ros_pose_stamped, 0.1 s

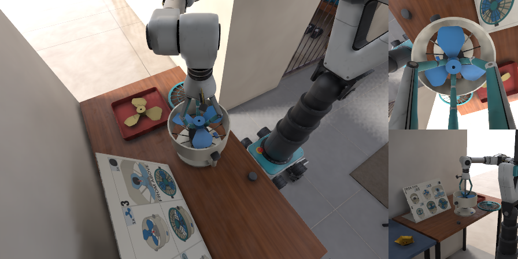R 498 -121 926, 0 0 -100, 56 -83 0, 32, tips 0 -22 198, 21 11 199, -18 11 199. Camera 680 168 1414, -26 -47 -84, -86 51 -2
pose: {position: {x: 0.4981, y: -0.1210, z: 0.9264}, orientation: {x: 0.956, y: 0.292, z: -0.001, w: 0.000}}
gripper: {position: 0.0320}
thumb: {thumb_x: 0.0000, thumb_y: -0.0224, thumb_z: 0.1982}
index: {index_x: 0.0208, index_y: 0.0108, index_z: 0.1988}
middle: {middle_x: -0.0180, middle_y: 0.0112, middle_z: 0.1988}

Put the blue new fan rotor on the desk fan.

pose: {position: {x: 0.4979, y: -0.1205, z: 0.9196}, orientation: {x: 0.956, y: 0.292, z: 0.000, w: 0.000}}
gripper: {position: 0.0170}
thumb: {thumb_x: 0.0000, thumb_y: -0.0053, thumb_z: 0.1931}
index: {index_x: -0.0045, index_y: -0.0047, index_z: 0.1888}
middle: {middle_x: 0.0055, middle_y: -0.0012, middle_z: 0.1899}
